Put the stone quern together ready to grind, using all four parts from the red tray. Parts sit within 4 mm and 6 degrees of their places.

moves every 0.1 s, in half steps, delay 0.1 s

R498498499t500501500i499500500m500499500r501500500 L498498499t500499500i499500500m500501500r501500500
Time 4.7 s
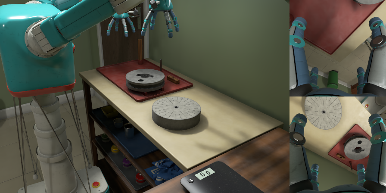C527 R513561504499600500458500591126t500427623i572500623m500572623r428500623e485519439 L466584612499600500543500410126t500573623i573500623m500427623r427500623e409540655

R496506505503484500500t500509500i491500500m500491500r509500500 L501500498498502499500t500491500i491500500m500509500r509500500
R497518513509460502500t500512500i488500500m500488500r512500500 L504506495496506495500t500488500i488500500m500512500r512500500
R498528519510444503500t500511500i489500500m500489500r511500500 L509514492493510492500t500489500i489500500m500511500r511500500
R497534523513436503500t500508499i490500499m500490499r510500499 L510518490490514490500t500491500i489500500m500511500r511500500
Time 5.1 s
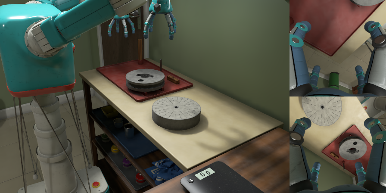C527 R513564506498600504441496581113t500437624i563500624m500563624r437500624e485520439 L466585611502600498540497409113t500563623i563500624m500437624r437500624e409541655

R496534525516432499500t500506500i490500500m500490500r510500500 L512520491489514489500t500494500i489500500m500511500r511500500
R494534524517430498500t500505500i489500500m500489500r511500500 L512520491489514489500t500495500i489500500m500511500r511500500
R496534522518430496500t500506500i488500500m500488500r512500500 L511522489490514490500t500495500i489500500m500511500r511500500
R497536523518430493500t500507500i489500500m500489500r511500500 L511522489490514490500t500494500i489500500m500511500r511500500
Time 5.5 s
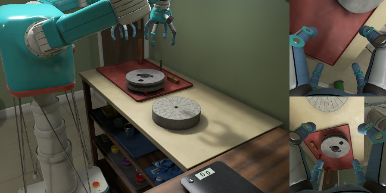C527 R512572512494599513409489540094t500444623i551500623m500551623r449500623e488526439 L470590609509599489530487405093t500555624i551500623m500449623r449500623e408546657

R497536523518432493500t500508500i489500500m500489500r511500500 L513520490490514487500t500493500i489500500m500511500r511500500
R497534523519432492500t500508500i488500500m500488500r512500500e507522498 L512520491490514487500t500492500i488500500m500512500r512500500
R497534523521432489500t500508500i490500500m500490500r510500500 L512522491490516490500t500491500i490500500m500510500r510500500
R496534522520432488500t500508500i495500500m500495500r505500500 L512522491490516490500t500491500i495500500m500505500r505500500
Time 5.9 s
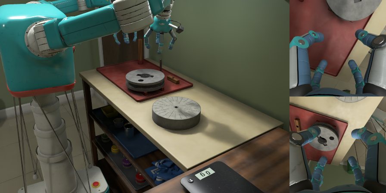C527 R512579517490597522401491495075t500452623i540500623m500540623r460500623e490532439 L473595607515597482520479404076t500548624i541500624m500459624r459500624e406551659

R496536522521434486500t500511500i496500500m500496500r504500500 L511522489489514489500t500489500i496500500m500504500r504500500
R496536525522434484500t500505499i491500498m500491498r509500498 L510522490489514489500t500496499i492500498m500508498r508500498
R497534523522434482500t500516496i474500491m500474491r526500491 L510520490490514490500t500485496i475500491m500525491r525500491
R497534523523436480500t500503499i496500499m500496499r504500499 L512522491490514490500t500497499i496500499m500504499r504500499
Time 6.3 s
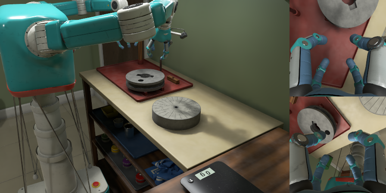C527 R511588523486594532419508442055t500463623i531500623m500531623r469500623e492539439 L476601605520593471505469405056t500537623i532500623m500468623r468500623e405557660

R496536522524436478500t500514496i487500495m500487495r513500495 L513522490491514488500t500486496i486500495m500514495r514500495
R496536522524436478500t500497502i514500504m500514504r486500504 L513522490490514487500t500503502i513500504m500487504r487500504
R496536522526436477500 L510520490489514489500
R496536525525438474500t500493503 L510522490490514490500
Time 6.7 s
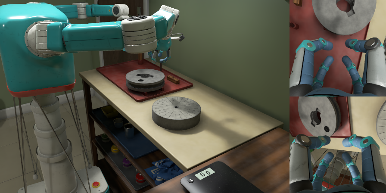C527 R511597528482589541458531415038t500472621i523500621m500523621r476500621e494547439 L479606602525589461492462408039t500529622i524500621m500476621r476500621e404563660

R497536523526440472500e503534502 L512522491490514490500
R497534523526440472500 L512522491489514489500
R497536520528442471500 L510522490489514489500
R496536522529442469500 L510522490491514488500
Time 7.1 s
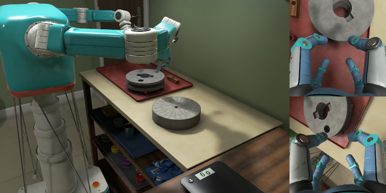C527 R510605534479584550507552415053t500467623i533500623m500533623r467500623e495555440 L482612600527583452479456413053t500533623i533500623m500467623r467500623e404570659

R496536522529442466500 L510524490491514488500
R497536523530444465500 L510524490490514490500
R497536523531446463500 L511524493490514490500
R497536520529448462500 L510522490489514489500
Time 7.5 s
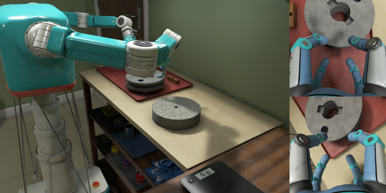C527 R510614539475578558553561441053t500467623i533500623m500533623r467500623e495566442 L485617598528577443466452419053t500533623i533500623m500467623r467500623e404577658

R495536519528450464500 L507522491490514490500
R497534518527454465500 L505518494493512492500
R497522510520468475500 L502510497496506495500
R498508503510486487500 L500502497
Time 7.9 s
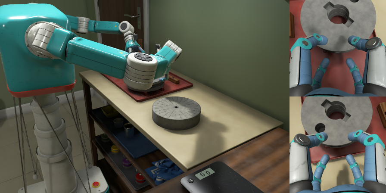C527 R509622544473571564583552477053t500467623i533500623m500533623r467500623e494576444 L487622597527571435455450426053t500533623i533500623m500467623r467500623e404583655

hold
hold
R498496499
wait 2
R497494498 L496494499
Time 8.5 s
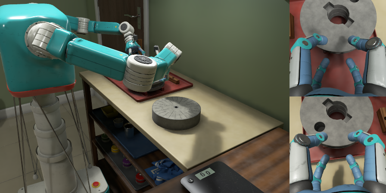C527 R509622544473571565585550481053t500467623i533500623m500533623r467500623e493578444 L487622597527571435455450426053t500533623i533500623m500467623r467500623e404584655

R497492498
hold
hold
hold
R498514503 L500510497
